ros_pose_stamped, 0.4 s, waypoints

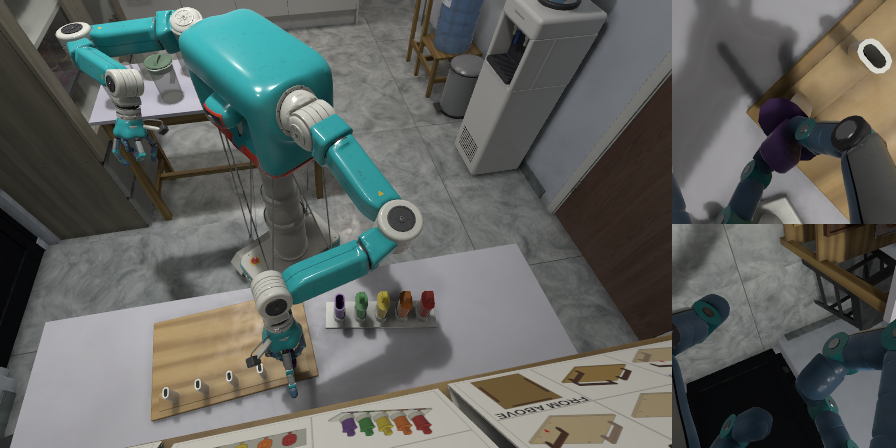R 382 -109 993, 38 18 -90, 92 1 39, 57, tips 0 -50 123, 19 0 91, 0 20 123, -19 0 91. L 368 588 894, 13 25 -96, 89 -45 0, 7, tips 0 11 123, 95 0 109, 0 -9 123, -95 0 109. Base. Camera 434 824 1732, -38 -43 -82, -75 66 0
right_pose: {position: {x: 0.3815, y: -0.1092, z: 0.9931}, orientation: {x: 0.672, y: 0.707, z: 0.203, w: 0.079}}
right_gripper: {position: 0.0567}
right_thumb: {thumb_x: 0.0000, thumb_y: -0.0501, thumb_z: 0.1230}
right_index: {index_x: 0.0194, index_y: 0.0000, index_z: 0.0913}
right_middle: {middle_x: 0.0000, middle_y: 0.0200, middle_z: 0.1234}
right_ring: {ring_x: -0.0194, ring_y: 0.0000, ring_z: 0.0913}
left_pose: {position: {x: 0.3684, y: 0.5882, z: 0.8941}, orientation: {x: -0.843, y: -0.518, z: -0.124, w: 0.075}}
left_gripper: {position: 0.0068}
left_thumb: {thumb_x: 0.0000, thumb_y: 0.0111, thumb_z: 0.1226}
left_index: {index_x: 0.0950, index_y: 0.0000, index_z: 0.1094}
left_middle: {middle_x: 0.0000, middle_y: -0.0091, middle_z: 0.1228}
left_ring: {ring_x: -0.0952, ring_y: 0.0000, ring_z: 0.1094}
base: {forward: 0.0000, left: 0.0000, turn_left: 0.000}

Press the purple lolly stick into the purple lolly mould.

right_pose: {position: {x: 0.3817, y: -0.1092, z: 0.9930}, orientation: {x: 0.672, y: 0.707, z: 0.203, w: 0.079}}
right_thumb: {thumb_x: 0.0000, thumb_y: -0.0499, thumb_z: 0.1230}
right_index: {index_x: 0.0195, index_y: 0.0000, index_z: 0.0913}
right_middle: {middle_x: 0.0000, middle_y: 0.0200, middle_z: 0.1233}
right_ring: {ring_x: -0.0195, ring_y: 0.0000, ring_z: 0.0913}
left_pose: {position: {x: 0.3687, y: 0.5882, z: 0.9049}, orientation: {x: -0.843, y: -0.518, z: -0.124, w: 0.075}}
left_gripper: {position: 0.0000}
left_thumb: {thumb_x: 0.0000, thumb_y: -0.0159, thumb_z: 0.1012}
left_index: {index_x: 0.0868, index_y: 0.0000, index_z: 0.1160}
left_middle: {middle_x: 0.0000, middle_y: 0.0274, middle_z: 0.0882}
left_ring: {ring_x: -0.0867, ring_y: 0.0000, ring_z: 0.1162}
base: {forward: 0.0000, left: 0.0001, turn_left: 0.000}
